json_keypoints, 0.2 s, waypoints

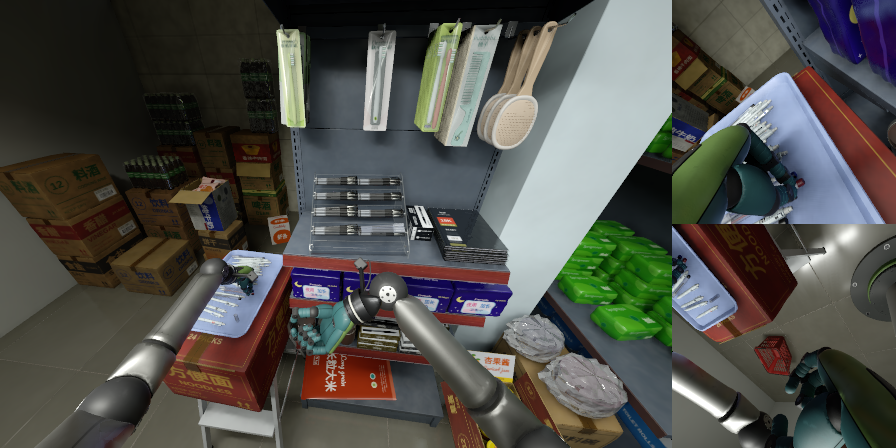R 425 126 1033, -24 97 9, -2 8 -100, 14, tips 17 27 106, 17 68 107, 6 43 74, -10 40 66, -21 39 59. L 702 363 813, 0 0 -100, -100 6 0, 0, tips 13 -38 125, 17 -48 125, 6 -43 68, -10 -41 61, -22 -40 55. Camera 139 6 1473, 84 6 -53, 7 -100 0
{"right": {"points": [452.9, 10.2, 1022.5, 424.9, 124.9, 1049.8, 424.3, 127.8, 1015.9], "thumb": [17.5, 26.6, 106.2], "index": [17.4, 67.8, 107.2], "middle": [6.3, 43.4, 74.1], "ring": [-10.1, 40.1, 66.1], "little": [-21.0, 39.2, 59.2]}, "left": {"points": [702.2, 363.1, 933.2, 692.3, 364.1, 813.2, 712.3, 362.8, 813.2], "thumb": [13.5, -38.3, 125.4], "index": [17.2, -47.9, 124.5], "middle": [6.3, -43.5, 68.4], "ring": [-9.8, -41.1, 61.0], "little": [-21.8, -40.4, 55.0]}}

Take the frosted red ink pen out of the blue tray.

{"right": {"points": [453.2, 10.2, 1022.3, 425.2, 124.9, 1049.7, 424.6, 127.8, 1015.7], "thumb": [17.5, 26.5, 106.2], "index": [17.3, 67.9, 107.2], "middle": [6.3, 43.4, 74.7], "ring": [-10.2, 40.2, 66.8], "little": [-20.6, 39.3, 59.2]}, "left": {"points": [700.2, 343.0, 929.2, 689.7, 343.7, 809.2, 709.6, 342.5, 809.1], "thumb": [15.9, -49.9, 122.2], "index": [18.4, -40.5, 122.0], "middle": [6.3, -43.5, 68.3], "ring": [-9.9, -41.3, 60.9], "little": [-21.5, -40.4, 54.9]}}
